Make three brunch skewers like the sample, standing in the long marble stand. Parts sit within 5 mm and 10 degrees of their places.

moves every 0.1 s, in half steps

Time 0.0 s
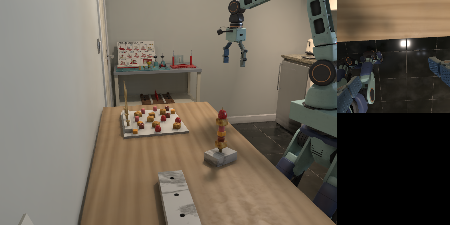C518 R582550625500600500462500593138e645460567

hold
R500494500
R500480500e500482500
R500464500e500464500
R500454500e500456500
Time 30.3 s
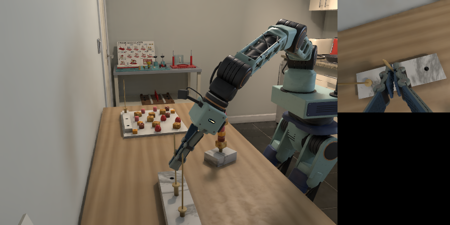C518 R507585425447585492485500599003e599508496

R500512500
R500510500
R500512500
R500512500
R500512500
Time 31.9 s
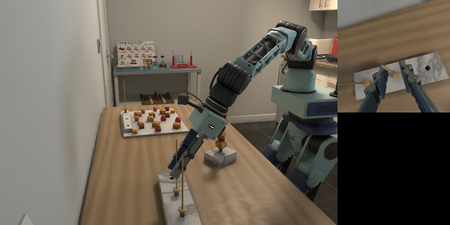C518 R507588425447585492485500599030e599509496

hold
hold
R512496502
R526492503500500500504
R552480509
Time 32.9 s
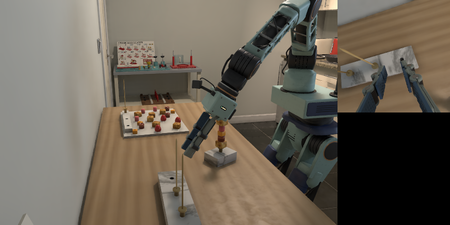C518 R516582446447584493488501599034e611484503

R459498613502506498500
R455498615
R455496615500506500500
R457496613502506500500
R457496615502506500500
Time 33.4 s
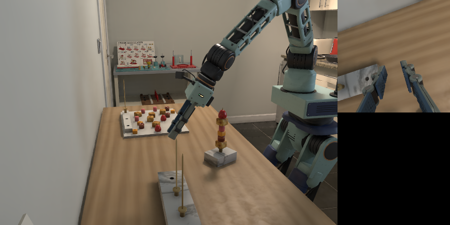C518 R504581477447585496492500600034e605474515

R457496613500506498500
R459496613500506498500
R457496613500504500500
R457496615502504500500
R457496615502506500500
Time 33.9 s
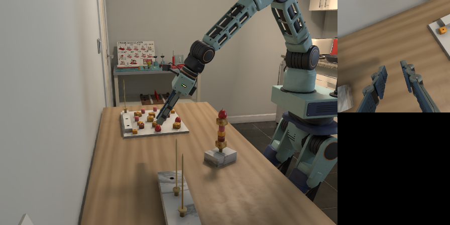C518 R492580508447585498497500600034e597468531

R457496613500506500500
R457494613500504500500
R457496615500504500500
R457496611500506500500
R455496613500506500500
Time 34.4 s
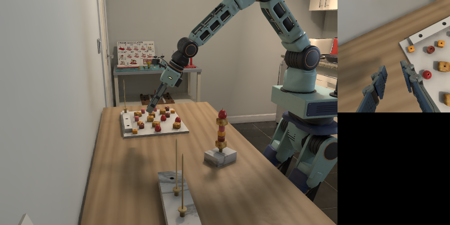C518 R480578539447585501502500600034e588467548

R457496613500504500500
R457496615500504500500
R457496611500506500500
R457496613
R457496611500504502500
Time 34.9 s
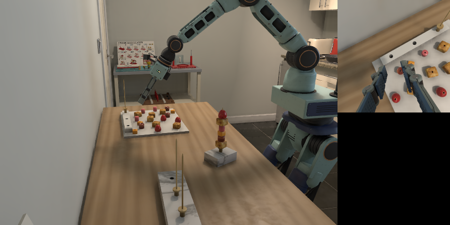C518 R468578571448585503506500600034e580471567

R455494615500506502500
R457496611498506500500
R455496615
R457496615500504502500
R463496601500506502500
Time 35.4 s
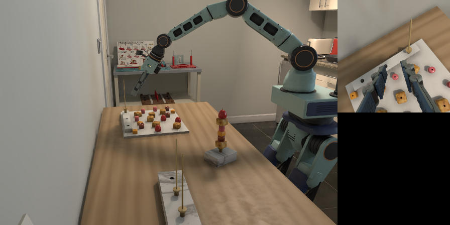C518 R456576601448585505511500599034e574481586

R468498581
R478498559502502502500
R485498538
R492498514
R498500504500502500500
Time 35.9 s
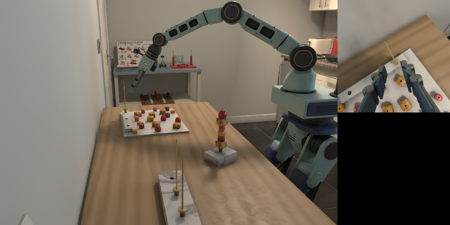C518 R452576613448585506512500599034e571488593

hold
hold
R490508500
R476520503
R460538505
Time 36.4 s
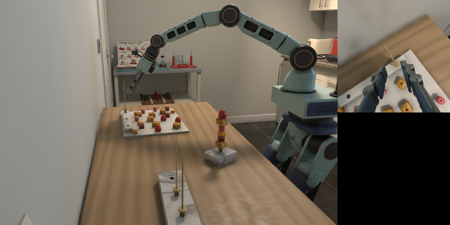C518 R449579613448585507513500599034e568491593

R450548505
R458544505
R472530503
R486512502
hold
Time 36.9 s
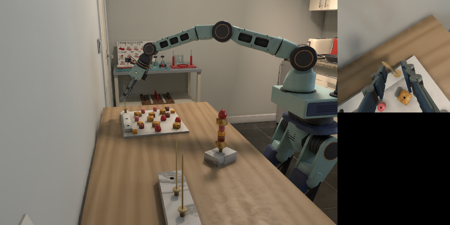C518 R441587614448585507512500599034e561508593

hold
R500500500500500502466
R500500500
hold
hold
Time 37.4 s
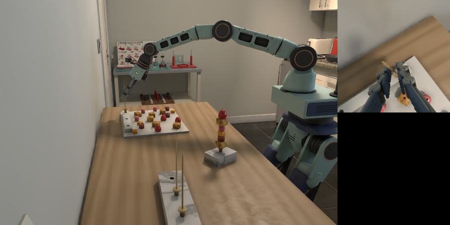C518 R441587614447585507512500599009e561507593

hold
hold
hold
hold
R500486500
R500470500
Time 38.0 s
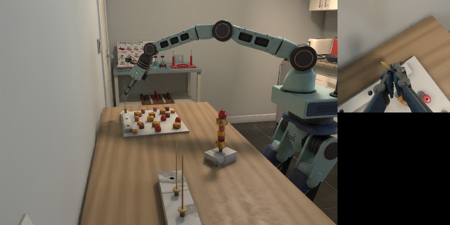C518 R440586614447585507512500599003e562507593

R504448494
R507436480
R523450441500496498500
R536478403500494498500
R543496387500494500500
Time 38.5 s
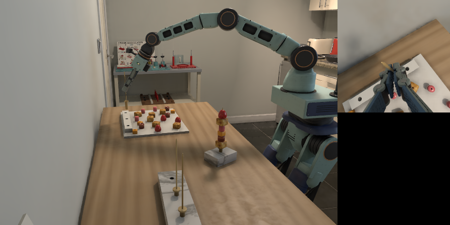C518 R445574602447585505510500599003e566493587

R545500383
R545500383500494498500
R543502383500494498500
R543502385500494498500
R543502385500494498500
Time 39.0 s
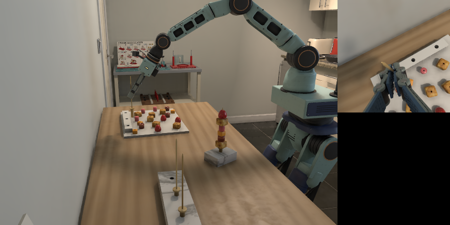C518 R457575570446584503505500600003e574478570

R543502385500494498500
R545502381500494500500
R543502385500496500500e525482441
R543502381500494498500
R543502383500494498500
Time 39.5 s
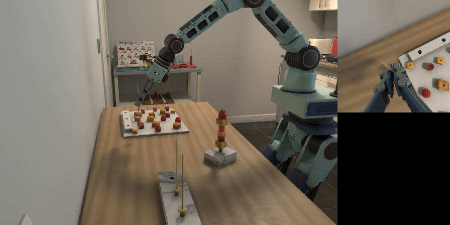C518 R469575538447585500500500600003e581472553

R543502385500494498500
R543502385500494500500
R543502383500494500500
R543502383500494500500
R543502385500496500500
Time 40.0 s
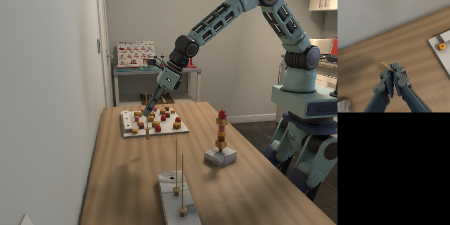C518 R481576506447585497494500600003e588472536

R543502385500496500500
R543502383500494500500
R543502383500494500500
R543502381500494500500
R541502385500494500500
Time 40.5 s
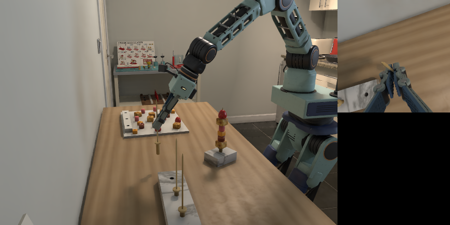C518 R492576474447585495490500599003e595477520

R543502385498494500500
R537502399500494502500
R532500411500494502500
R522500435498496500500
R513500464
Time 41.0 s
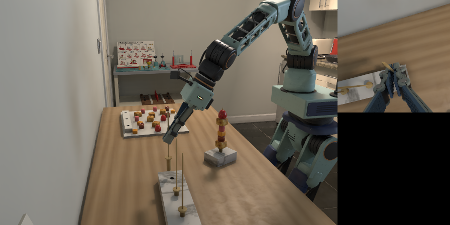C518 R502576449447585492485500599003e599485509

R506500484
hold
hold
hold
R500500500
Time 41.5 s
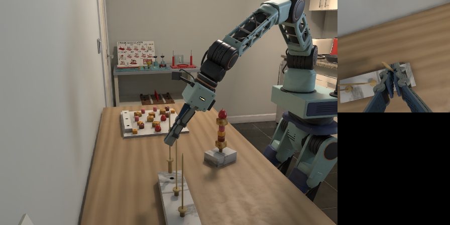C518 R503576446448585491485501599003e600485508

hold
R502502500
R502506502502500500500
R504510502
R504512502
R504510502
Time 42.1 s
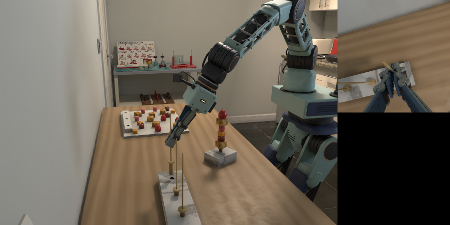C518 R503578447447585492485500599003e600486508

R504510504
R504510502
R502510500
R500512500
R500512500
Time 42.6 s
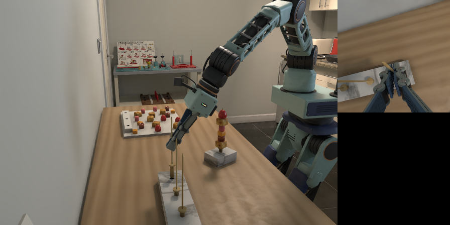C518 R504581447448585492485500599003e600486507

R500512500
R500512500
R500514502
R500512500
R500510500
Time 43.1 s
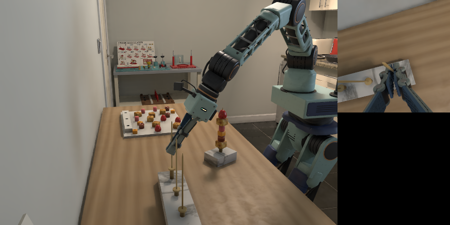C518 R504584447448585492485500599003e600488506

R500510500
R500512500
R500512500
R500512500
R500512500
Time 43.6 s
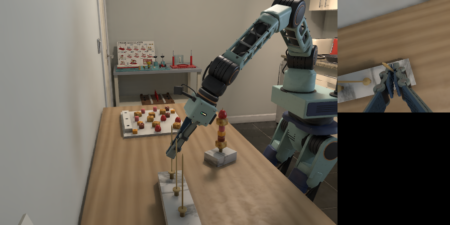C518 R504587447448585492485500599003e599489505

R500510500
R500508500
R500500500
hold
hold
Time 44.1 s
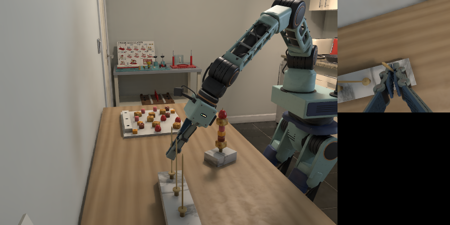C518 R504588447448585492485500599003e599490505

hold
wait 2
R500500502500500500524
hold
R500500500
hold
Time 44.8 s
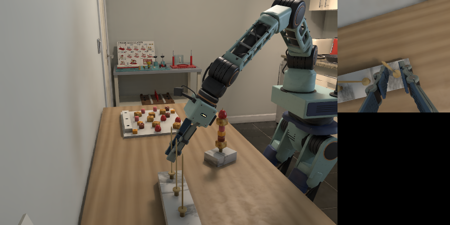C518 R504588447447585492485500599030e599489505

hold
hold
hold
hold
R512496502
R528490505500500500514
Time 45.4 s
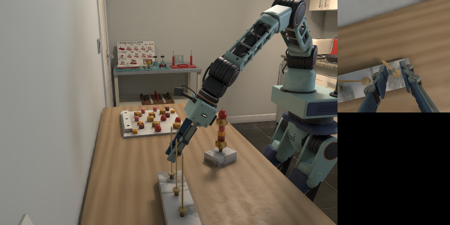C518 R505588447448585492485500599030e600489505

R550480509
R564472518
R551464551500498498500
R522458585
R493458606502498496500
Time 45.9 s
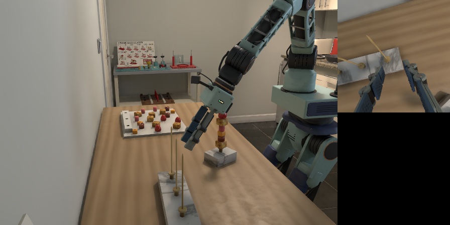C518 R517580458448585491484500599044e610473512

R477462613502496496500
R469472615502496496500
R467478619502496496500
R469486617500496496500
R469494617500498496500
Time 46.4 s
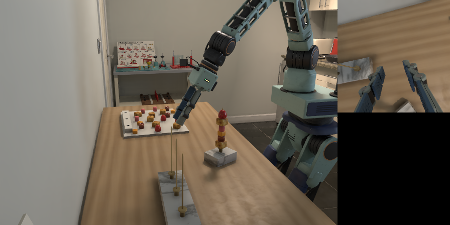C518 R509572490450586490480500598044e606461533

R469502617502498496500
R469510615502496496500
R469518615500496496500
R469522615500496496500
R469526613502496496500
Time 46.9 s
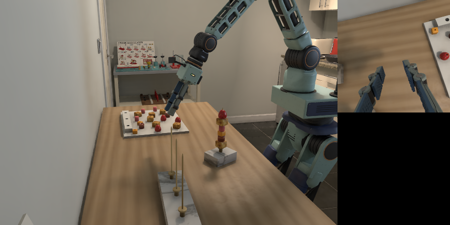C518 R501576521454588488476500597044e597459553

R471530615502496498500
R471530613500496498500
R471528615500496498500
R469528615502496498500
R469530615502498496500
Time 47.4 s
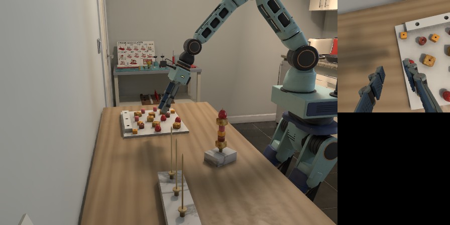C518 R493584553456589488473500596044e588464575

R469528613500498496500
R469528615500496498500
R469528615500496500500
R469528611500496498500
R469530613
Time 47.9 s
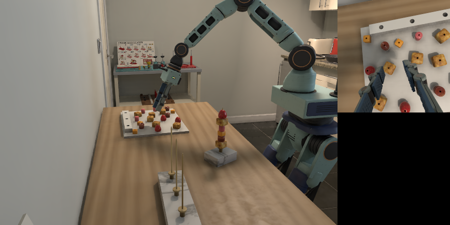C518 R484592584460591487469500595044e582475597

R469530613502498498500
R473526603502496498500
R476520585
R485514556
R491508534502500500500
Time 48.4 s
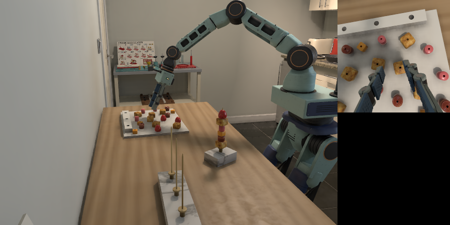C518 R478598609462591486467501594044e579487611

R496504516
R498502504
hold
hold
R500508500
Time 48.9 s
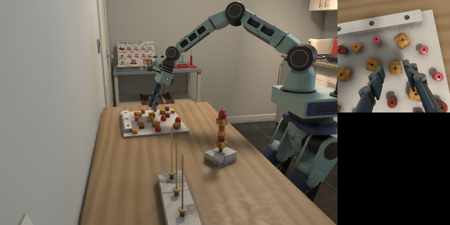C518 R477598611462591487467500594044e579489611

R500518500500504500500
R500534500
R500544500
R498538502500502500500
R498524500
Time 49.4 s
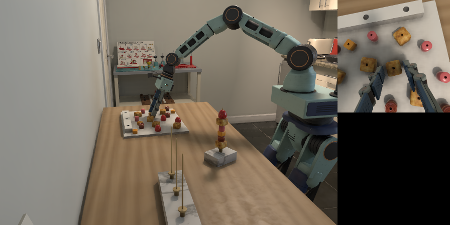C518 R477607611462592487469500595044e576493612

R500510498
hold
hold
R500500500500500500484
hold
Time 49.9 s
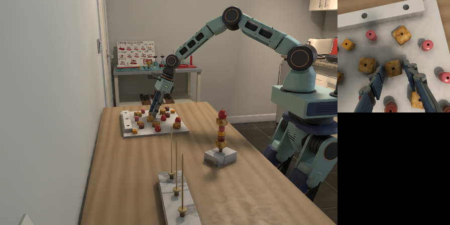C518 R477608611462591488469500595043e576494612

hold
hold
hold
hold
R500486500500500500496
R500468498
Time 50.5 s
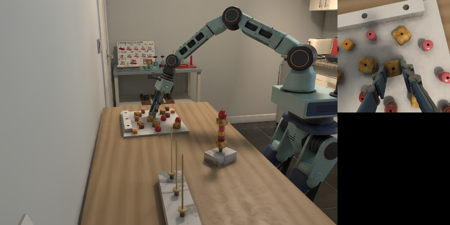C518 R477607611461591488469500595032e576493612

R502442490
R505424474
R512428438500502500500
R517444402
R519454381500502500500
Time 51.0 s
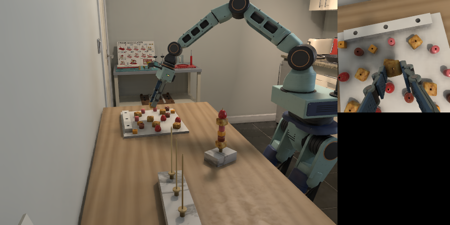C518 R479591597461591488470500595032e581479603

R519460381500504498500
R521460379500504498500e514456430
R521460379500504500500e518460430
R521460381
R521462381500502498500
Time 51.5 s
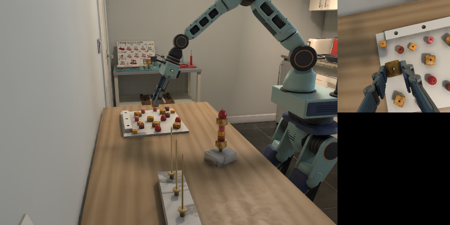C518 R485579564460591489474500596032e586467582

R521460379500504498500
R521460377
R521460379500502500500
R519462379500504500500
R519460377
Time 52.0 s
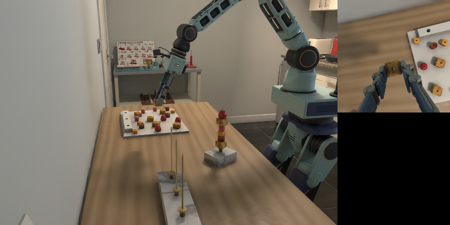C518 R490569532460591491477500597032e591462563

R521460377500504500500
R521462379
R519466379500502500500
R519472379500504500500
R521474373
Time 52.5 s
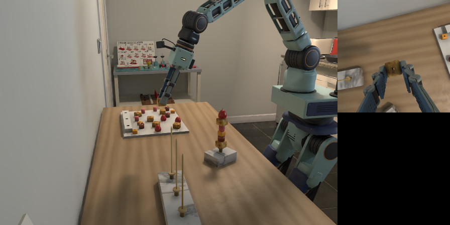C518 R496559498461592492480500598032e594463546

R521478375498502502500
R521482375498504502500
R521488375
R521492375500502500500
R517496386500502500500
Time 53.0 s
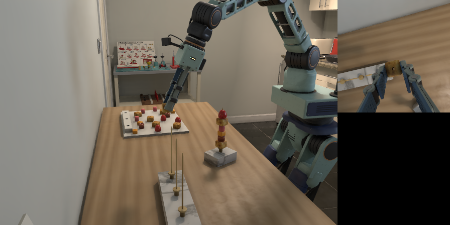C518 R502554464460591493483500599032e593473528

R515500400
R512502430498502502500
R507500458
R502498482
R500500496
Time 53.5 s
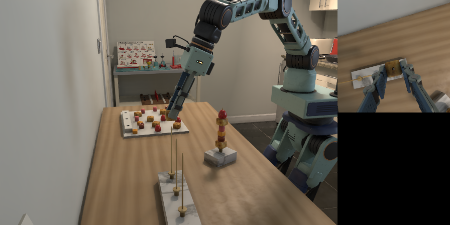C518 R505554447459591494485500599032e592483517

hold
hold
R502510502
R502522504
R502528504
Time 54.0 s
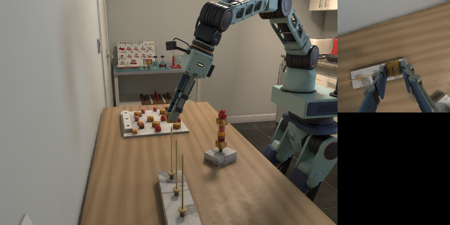C518 R505557447459591494485500599032e592483517

R502530502
R500538500
R500548500
R500568500
R500586500
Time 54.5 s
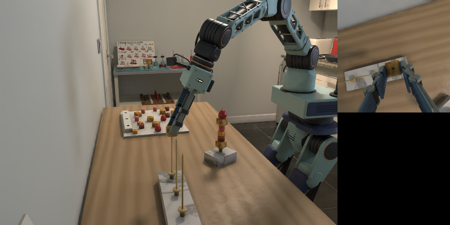C518 R505569448460591494485500599032e591485515

R500598500e482532488
R500594500
R500588500
R500574500
R500552500
